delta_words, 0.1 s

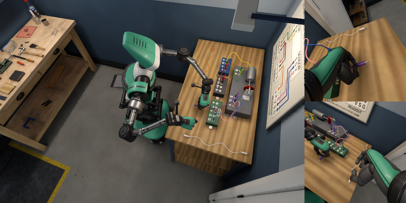R 112 1117 479, 5 94 35, 98 3 -21, 9, tips 18 30 107, 18 64 108, 6 44 74, -10 40 66, -22 39 60. L 222 1308 682, -21 98 3, 1 -3 100, 0, tips 17 -36 106, 19 -52 108, 7 -45 63, -10 -42 56, -22 -42 51. Base. Camera 1347, -10 86 50, 99 11 0

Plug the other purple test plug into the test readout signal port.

R right 0 open 1t500499500i500500500m500500500r500499500l500500500 L right 6 up 14 near 8 cw 1 tipright 7 open 1t501494497i502507496m500500501r499499499l500500500 B500500500
